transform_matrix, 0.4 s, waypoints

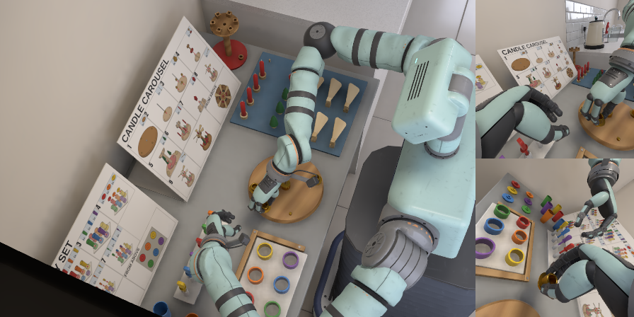R 379 107 927, 3 2 -100, 55 83 3, 13, tips 12 26 105, 18 51 105, 4 52 105. L 424 199 991, -34 -51 -79, -84 55 1, 16, tips 13 -25 105, 18 -54 105, 3 -53 105. Base. Camera 105 699 2453, 23 -41 -89, -93 -35 -8
right matrix: -0.833 0.553 0.027 0.379 0.554 0.833 0.016 0.107 -0.013 0.028 -1.000 0.927; gripper: 0.013; thumb: 0.012 0.026 0.105; index: 0.018 0.051 0.105; middle: 0.004 0.052 0.105
left matrix: -0.428 -0.838 -0.339 0.424 -0.663 0.546 -0.512 0.199 0.614 0.006 -0.789 0.991; gripper: 0.016; thumb: 0.013 -0.025 0.105; index: 0.018 -0.054 0.105; middle: 0.003 -0.053 0.105
base: 0.000 0.000 0.000

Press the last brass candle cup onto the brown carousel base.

right matrix: -0.863 0.505 0.013 0.324 0.505 0.863 0.015 0.069 -0.003 0.019 -1.000 0.874; gripper: 0.000; thumb: 0.014 0.039 0.100; index: 0.017 0.042 0.102; middle: 0.003 0.049 0.103
left matrix: -0.427 -0.838 -0.339 0.424 -0.664 0.545 -0.511 0.199 0.613 0.006 -0.790 0.991; gripper: 0.017; index: 0.018 -0.053 0.106
